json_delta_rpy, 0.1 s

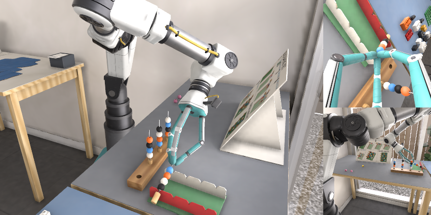R 363 -592 867, -24 -70 -67, -93 -4 37, 0, tips 0 -6 199, 6 3 199, -6 4 200. Base. Camera 421 -1143 1283, -15 89 -43, 99 16 0

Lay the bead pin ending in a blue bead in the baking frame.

{"arm": {"position": {"x": 1.0, "y": 1.6, "z": -5.7}}}
